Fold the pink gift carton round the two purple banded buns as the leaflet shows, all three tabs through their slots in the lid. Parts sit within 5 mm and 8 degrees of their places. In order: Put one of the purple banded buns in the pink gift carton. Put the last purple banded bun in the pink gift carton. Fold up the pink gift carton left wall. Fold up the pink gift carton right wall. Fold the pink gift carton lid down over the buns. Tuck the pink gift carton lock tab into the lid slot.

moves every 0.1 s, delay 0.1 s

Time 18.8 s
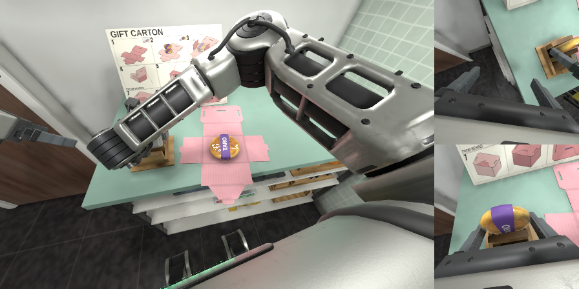C550 R449585332484564575598500521091e518520316 L397571317518589542592500461110e379552229 E481550

hold
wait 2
R500483500
R500468500
R502465500498500500500
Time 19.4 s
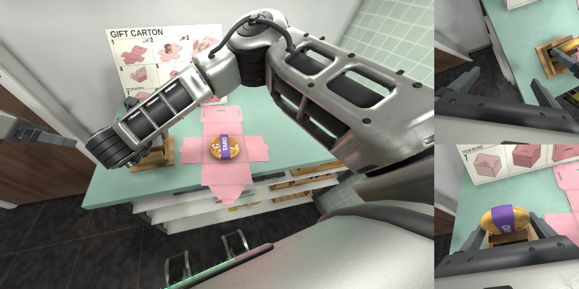C550 R449582332484564575598500521091e519519316 L397571317518589542592500461110e380552229 E481550

R503471499495501499500
R505480499491501499500
R507489498487501498500
R510495498484501498500
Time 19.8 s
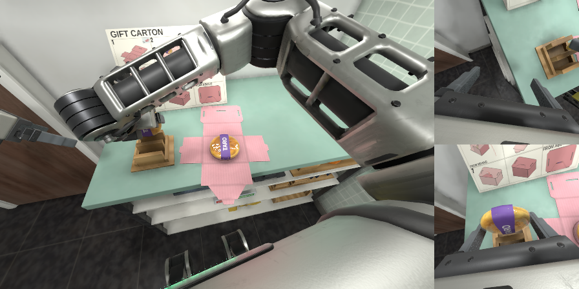C550 R450570331485570570598501520091e523512317 L397571317518589542592500461110e380552229 E481550

R511497498483501497500
R513499498482501497500
R515501497482501497500
R522503498482501497500
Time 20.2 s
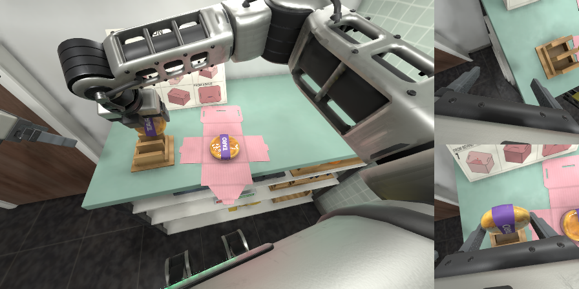C550 R455568330490586550598501518091e531512320 L397571317518589542592500461110e379552229 E481550

R528505498482501497500
R533506498482501498500
R535507498482501497500
R536507499482501497500
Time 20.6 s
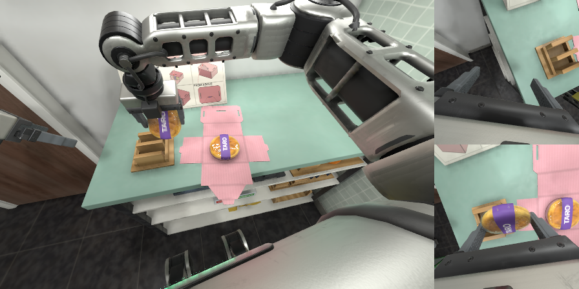C550 R467570329494597524599503516091e542516324 L397571317518589542592500461110e379552229 E481550

R536507499481501497500
R536507498481501497500e530507501
R537507498482501497500e528508500
R536505499482501497500
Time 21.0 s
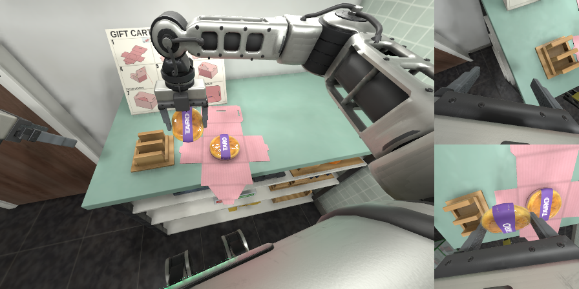C550 R483573328498600496599503514091e556520325 L397571317518589542592500461110e379552229 E481550

R535505499482501497500
R533507498482501496500
R529509498482501496500
R522511498482501497500
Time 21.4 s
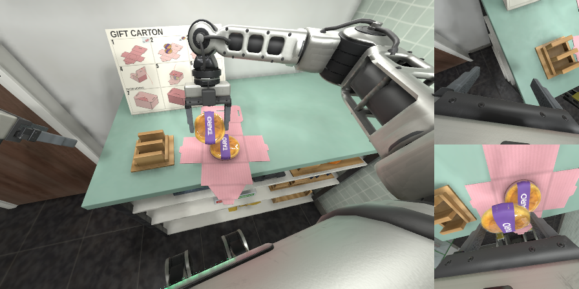C550 R499576327502595468599502512091e567526324 L397571317518589542592500461110e379552229 E481550

R517513497482501497500
R514515497482501497500
R512514497483501497500
R507508498490501498500
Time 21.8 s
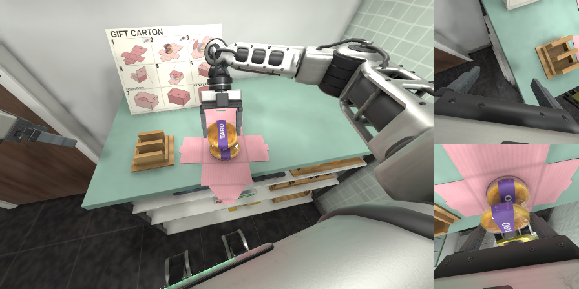C550 R507581326505582443599501510091e568533324 L397571317518589542592500461110e379552229 E481550

hold
R500500500
hold
hold
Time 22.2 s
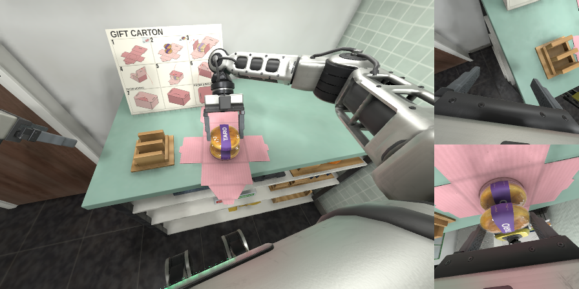C550 R509583326506577436600500509091e568535324 L397571317518589542592500461110e379552229 E481550

R499504501
R499508501
R500511501
R500510500501500500520
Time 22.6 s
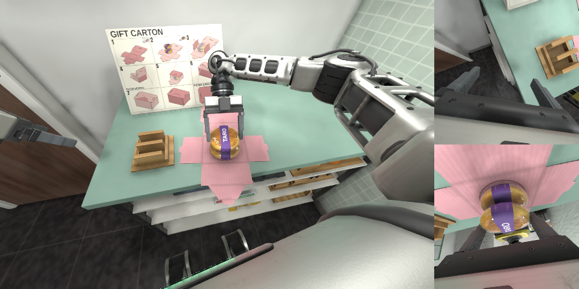C550 R509585326506577436600500509091e567536324 L397571317518589542592500461110e379552229 E481550

R500506500
hold
hold
hold
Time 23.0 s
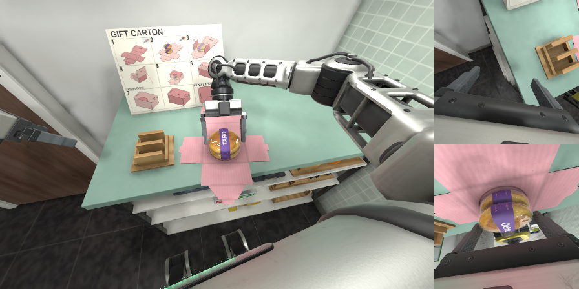C550 R509588326506577437600500509110e567537324 L397571317518589542592500461110e379552229 E481550

hold
hold
R500498500 L503500500499500501497
R500486500 L521501500496497501500
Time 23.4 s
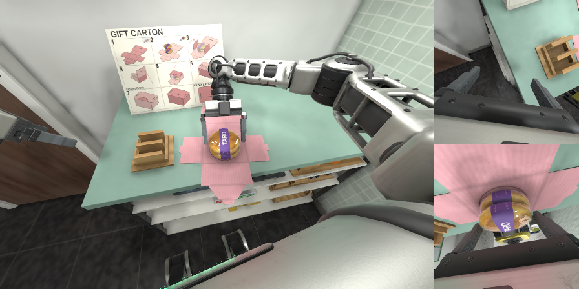C550 R509588326506577437600500509110e567537324 L397571317518589542592500461110e379552229 E481550

R500473500 L540502500494494501500
R502471500501500500500e505481500 L548503500493493501500
R505475499503500501496e509476500 L549503500492493500495
R511483497507501501500 L549503500492493500500e513501534
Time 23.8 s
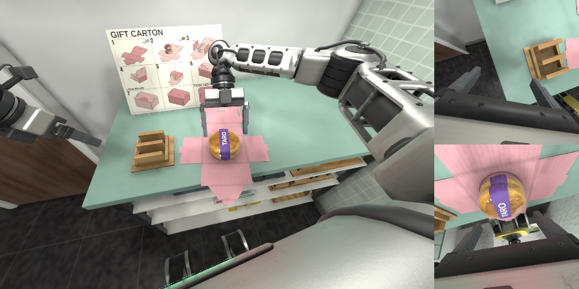C550 R509578326506578438600500509110e568533324 L414573317513593534595498469102e382554237 E481550

R517491495511501501494 L549503500492493501500e511491533
R521497494514502502500 L549502500492493501500e510481533
R524501493516502502497 L548503500491493500495e513480534
R525503493516502502500 L548503500492493500500e518483535
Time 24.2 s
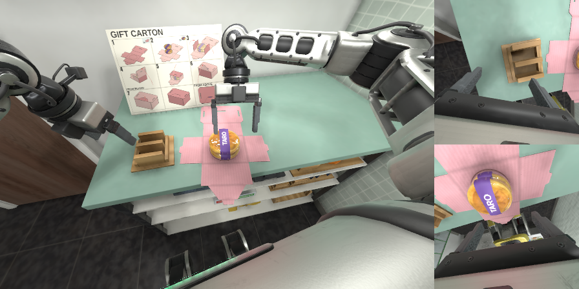C550 R517574324502588453600501507099e580525321 L436574317509597524598496480097e387550252 E481550

R525503493516502502496 L549503500492493500497e521481535
R525502493516502502500 L549503500492493500500e525480535
R525502494516502502496 L549502499492493501500e529481534
R524503494516501501500 L549502499492494501500e532479532
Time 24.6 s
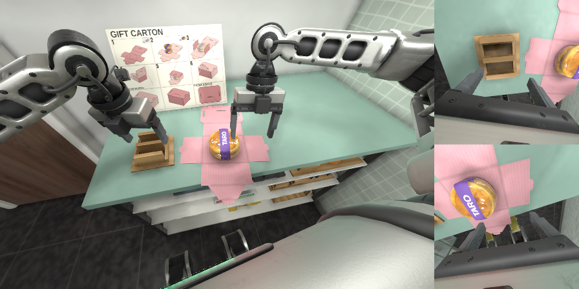C550 R528575321498597477600503504091e596523312 L457575317506599512600495491094e397542267 E481550

R523505494515501501491 L547504500492494500491e534486528
R518513495512501501500 L539511500494494500500
R512522497508501501488 L530520500496495500485
R506531498 L518532500497498500500
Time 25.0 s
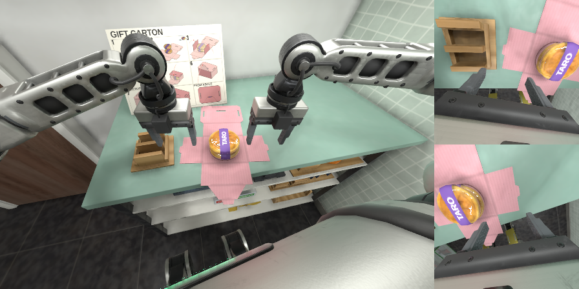C550 R537580318496600498600504503070e608525302 L476579317504600502600496501072e411537280 E481550

R502534499501500500500 L507539500
R500523500 L502526500
L500508500
hold
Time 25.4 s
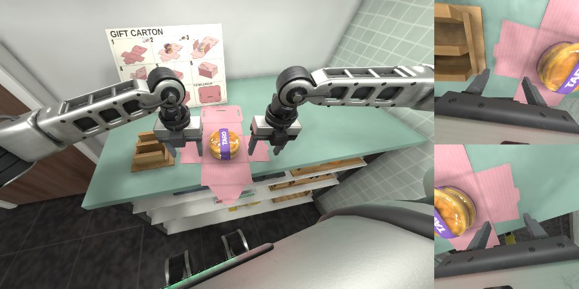C550 R538591318496600500600504503070e610529300 L480591317504600500600496502070e416543281 E481550

hold
L500500500
hold
R500506500 L501506500500499500500
R499517500 L501517501
R498520500 L502520501
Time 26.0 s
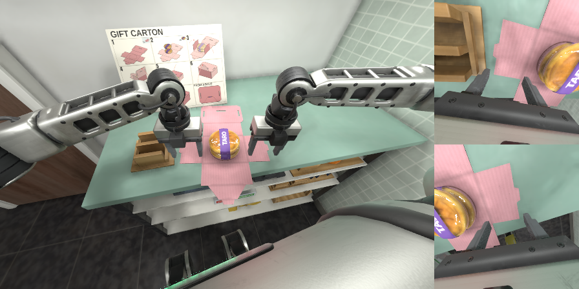C550 R538592318496600500600504503070e610529300 L480592317504600500600496503070e416544281 E481550

R497513500 L503514501
R496506500 L504506500
R494502500 L506502500
R493500500 L507500500
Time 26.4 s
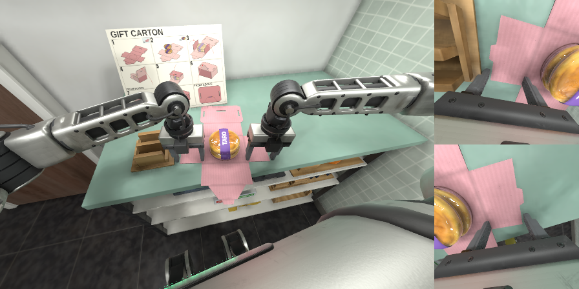C550 R537598318497600500600503503071e609531302 L481598317503600500600497503071e417547281 E481550

R495498500 L505498500
R496494500 L504493500
R496488500 L505488500
R494485500 L507485500
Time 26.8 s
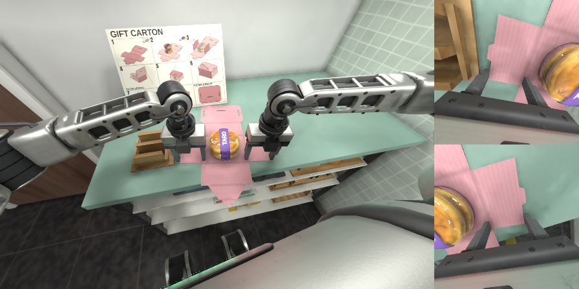C550 R536597318497600500600503503071e607531303 L482597317502600500600498503071e418546281 E481550

R492484500 L508484500
R491485500e496492504 L509485500e502495502
R490487500 L510487500
R496493500500500504500 L505493500500501496500
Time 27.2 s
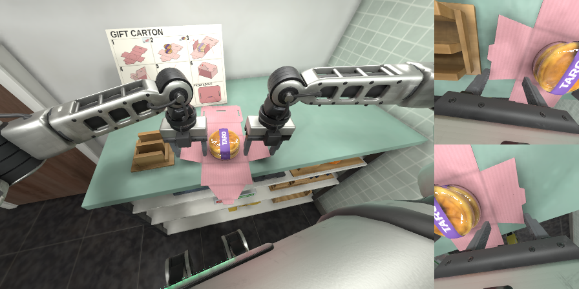C550 R535590318498600500600502503071e606528304 L483590317502600500600498503071e419543282 E481550

R506500500500500509500 L495500499500501491500
R510510500500500512500 L490510499501500488500
R508520500500500512500 L492520500501500488500
R504520500499500509500 L496520500500500491500
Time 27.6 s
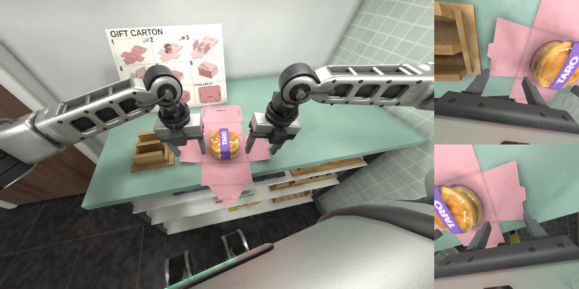C550 R536590318487599500599513503070e612529298 L482590317513599500599487503070e414546279 E481550

R502510500 L499510500
hold
L500500500
hold
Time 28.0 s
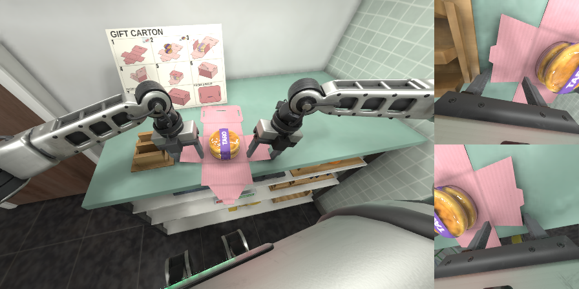C550 R537596318479598499598521502070e615530293 L481596317521598500598479503070e411550276 E481550

R498499500500500502500 L501499500500500498500
R495497501500500504500 L505497500500500496500
R494492501500500508500 L507493500500500492500
R495486500500500511500 L505487500501500489500
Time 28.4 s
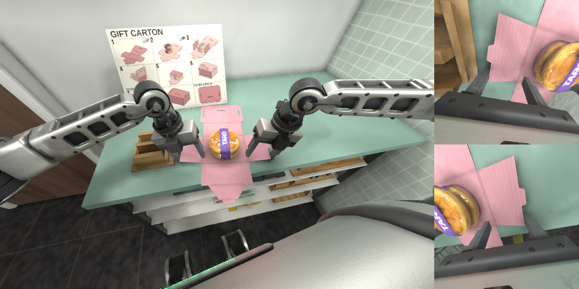C550 R536595318475597499597525503071e616530293 L482595317525597500597475503071e410550275 E481550

R493481499500499513500 L507481500501500487500
R490477499500499513500 L511478500500500487500
R487478500500500511500 L514479500500500490500
R486483500500500506500 L515482500500500494500
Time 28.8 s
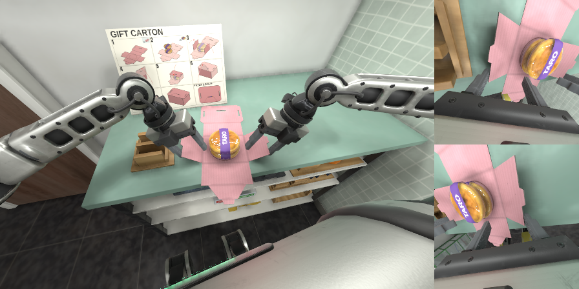C550 R533586318458591499591542503071e620529286 L485586317542591501591458503071e407551273 E481550

R486488500500500503500 L515489501503499500500
R487494499 L513496501507497507500
R489497499500500500490 L510502500510496512488
R490499500500500499500 L507507500511496514500
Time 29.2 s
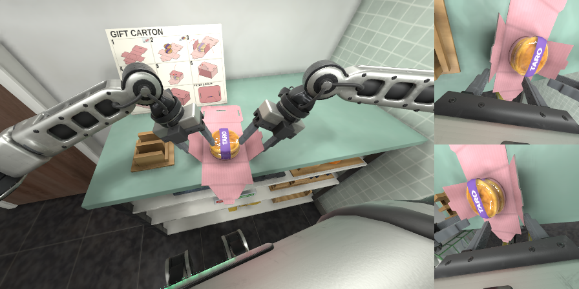C550 R527581318455589499589545503068e619529289 L491582317537592509593462503070e410549276 E481550

R491501500500500498490 L504510500512496514483
R492502500500500496500 L502511500512497514500
R493502500500500495490 L500512500512498513486
R494503500500500496500 L498513500512498512500
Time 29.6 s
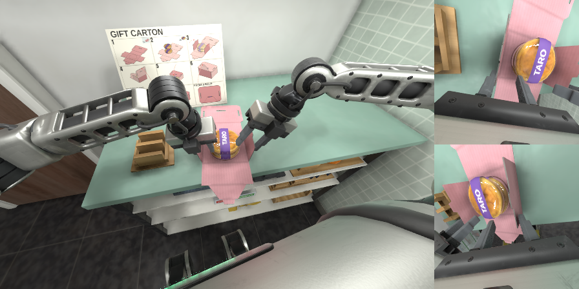C550 R524582318459591499591541503040e615529294 L493587317516595528598483503029e415545280 E481550

R494503500500500497490 L497514500514498511490
R493503500 L497514500516499509500
R494502500 L496514500515499507494
R496502500 L496514500513500504500
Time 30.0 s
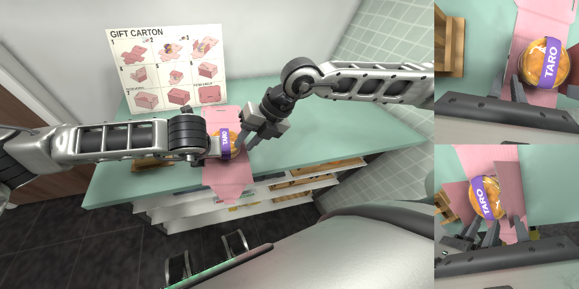C550 R521583318463593499593537503031e611529299 L491593317501588548600497503012e419545282 E481550

R498501500 L497510500509500502500
hold
L500501500
hold
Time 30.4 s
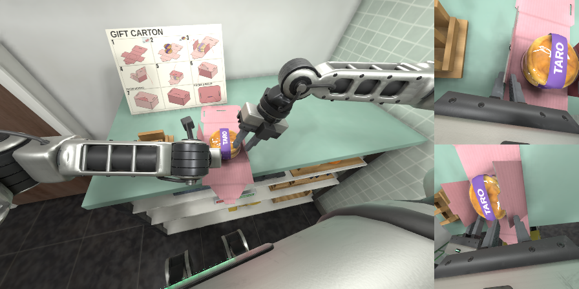C550 R520583318462593499593538503031e610529300 L490596317499582558600500503013e419548281 E481550

L500501500500500500497
hold
hold
hold
